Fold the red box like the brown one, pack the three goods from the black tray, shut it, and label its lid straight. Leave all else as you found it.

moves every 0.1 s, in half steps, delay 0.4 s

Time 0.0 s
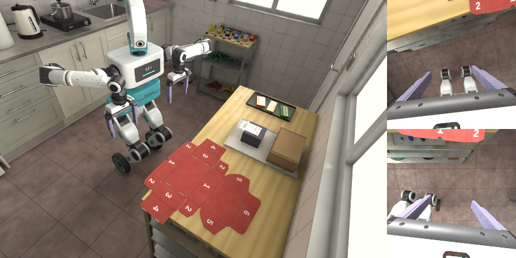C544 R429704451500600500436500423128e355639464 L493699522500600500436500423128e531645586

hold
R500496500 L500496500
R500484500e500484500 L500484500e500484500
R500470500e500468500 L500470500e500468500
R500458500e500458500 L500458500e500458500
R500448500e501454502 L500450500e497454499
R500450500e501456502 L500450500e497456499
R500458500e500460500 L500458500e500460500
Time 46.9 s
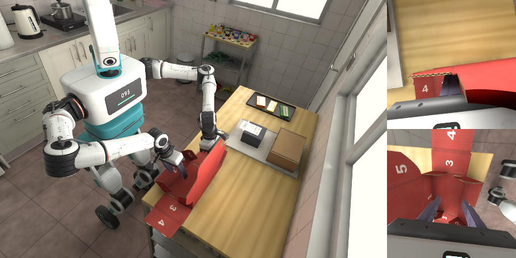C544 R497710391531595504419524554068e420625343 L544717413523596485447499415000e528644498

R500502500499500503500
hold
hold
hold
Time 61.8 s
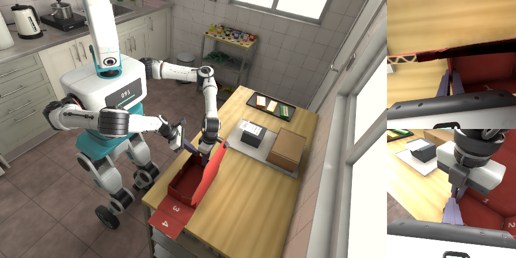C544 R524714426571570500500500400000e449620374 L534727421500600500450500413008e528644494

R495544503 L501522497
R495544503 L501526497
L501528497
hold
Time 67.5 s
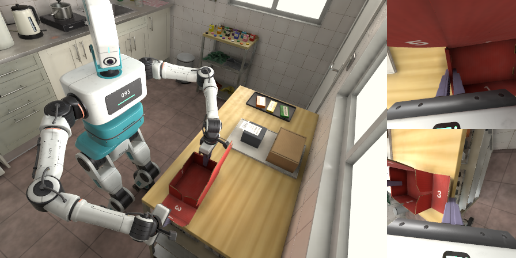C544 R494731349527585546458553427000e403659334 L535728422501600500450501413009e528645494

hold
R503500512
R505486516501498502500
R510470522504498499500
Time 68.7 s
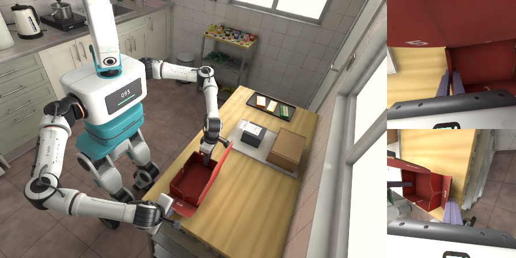C544 R497719355528583548458556429000e404655334 L536728423501600501450501413009e528645495

R519512536498500501506
R524516544493498504500e529488507
R526520550487498506500e540484510
R524522539481500510500
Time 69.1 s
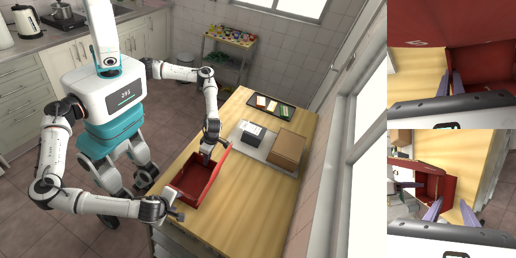C544 R501715363531577555461563433054e406657334 L535728422501600501450501413009e528645495

R518516531477500513496
R515518531474500515500
R512522521472500516485
R508520512471500517500
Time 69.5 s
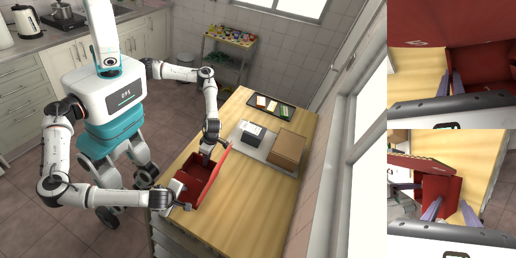C544 R505718370528582549459557429059e411655335 L535728421501600500450501413009e528645494

R503518505471500517500
R498528497471500517500
R497534495472500519486
R497538495473500518500
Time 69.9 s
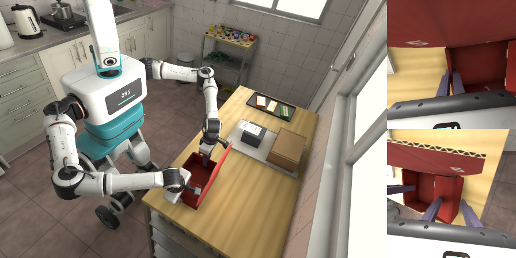C544 R508721376519593533454538420050e421650339 L535728421501600500450501413009e528645494

R498536497477500515500 L499502496
R496520493482500509500
R494514492489500505490
R494510487493500504489
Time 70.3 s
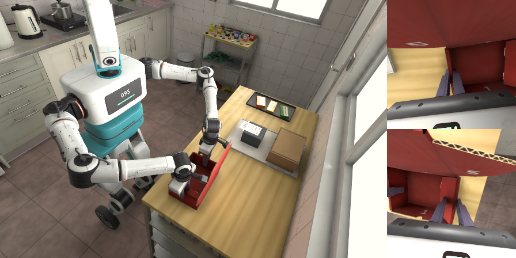C544 R508723375507599512451514414031e431644346 L535728421501600500451501413009e528645494

R495510489497502502490 L498502497499500503523
R495510489498502501490 L498500497
R494510487 L496498498
L497494499
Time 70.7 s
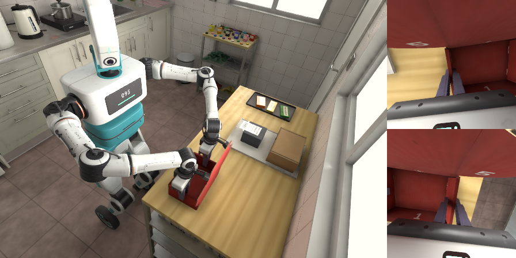C544 R507726374501600500450501413020e437643350 L535728421501600500450500413009e528645494

R494512487 L502494499
R493512490497500502494 L502496499
R494512492497500502504
hold
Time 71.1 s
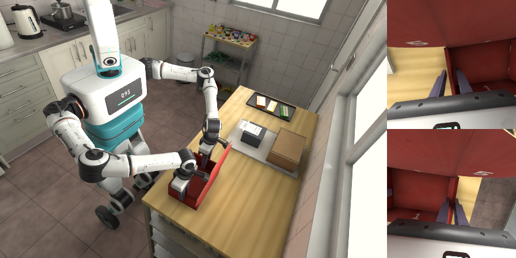C544 R507726373501600501450501413015e436643350 L534727421500600500450500413032e528645494

hold
hold
hold
hold
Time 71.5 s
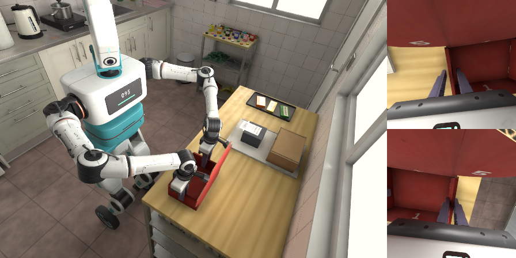C544 R507726373501600501450502413013e436643349 L534726421500600500450500413032e528645494

hold
hold
L500502500
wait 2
R499512491497500502490 L500486500
R501512490 L500466500
R502512492 L502444499
R503512493 L502430499499500498500
L494428492497504495500e496456505
R498512494495500503496 L480438480493508493500
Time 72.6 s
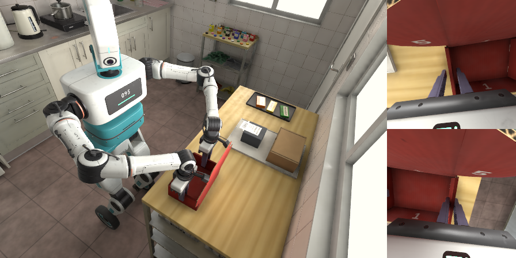C544 R507726372501600501451502413013e436643350 L534724421500600500450500413032e528644494

L451462455483516482500
R498512494497500502496 L427484433474524472468
R498512494497502502504 L414498418466528467500
L413506409465530465500
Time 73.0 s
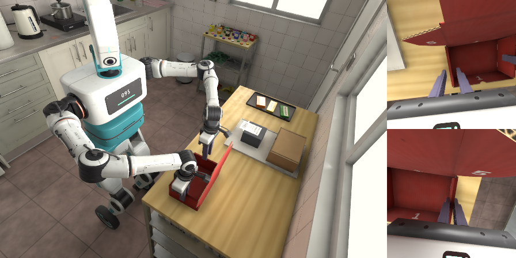C544 R508726372501600501451502413011e436644350 L533709419503600497448499414032e528637496

L419514403465532465500
L427520397464532467500
L439524401466530470500
L451526415471526474500
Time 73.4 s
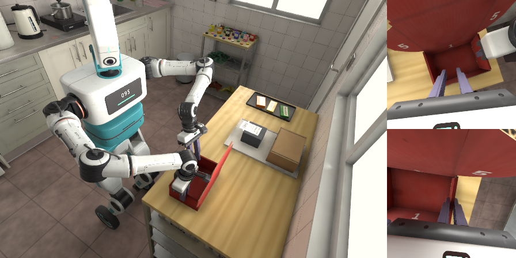C544 R508726372501600501451501413011e437644350 L514706402524593471431496428032e525632490

L470528443481516482500
L488528472489508491500
R497514495 L499526488
L502524496
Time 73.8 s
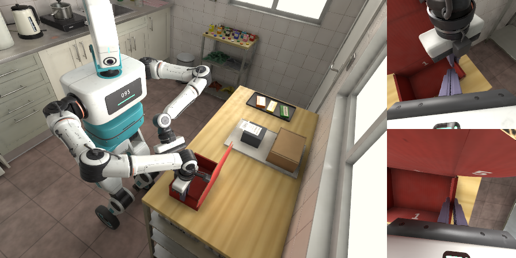C544 R508726372501600501451501413011e437644351 L501710383534577446417498445000e522636478

R497518495 L500530500
R497522495 L498536501
R498526497 L498544501
R498530497 L498550501
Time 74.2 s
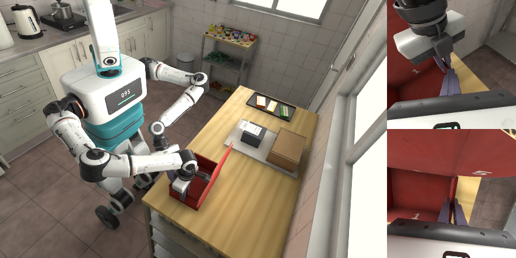C544 R508726372501600500451501413011e437644350 L498714377536570438414500449000e520642472

R498532497 L497552502
R498536497 L497554502
hold
hold
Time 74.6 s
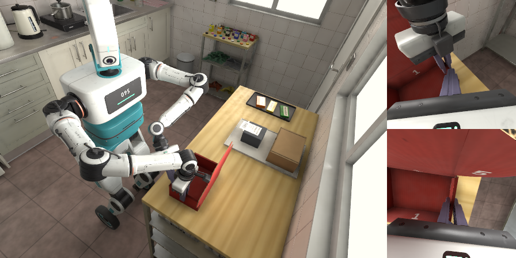C544 R508726372501600500451501413011e437644351 L499714377538567436414500449000e520643472

hold
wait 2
R497538495498500501490 L497548502
R497536495 L497540502
R497534495 L497528502
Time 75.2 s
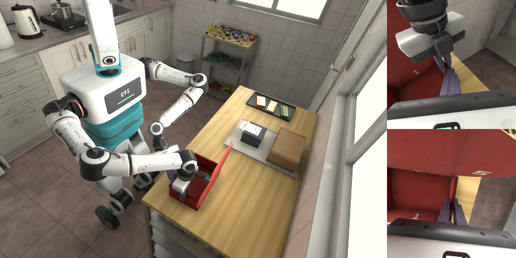C544 R508726372501600500451501413011e437644351 L499714377539566436414500449000e520644472

R497530495 L498512501
R497522495 L500498500
R497512495 L502486499
R498506497 L503482498
R499500498 L504488499
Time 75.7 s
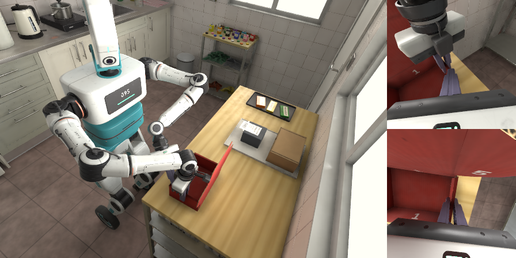C544 R508726372501600501451501413011e437644351 L498714377537568437414500449000e520643472

R499498498
R498498497
hold
L500502500
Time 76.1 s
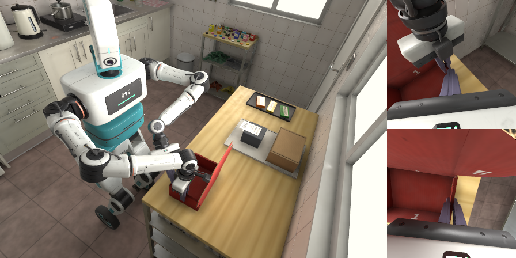C544 R508726372501600500451500413008e437644350 L498711377536570439414500450000e520640473

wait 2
L502508499
L502514496
L502520496
R500502500 L501524497
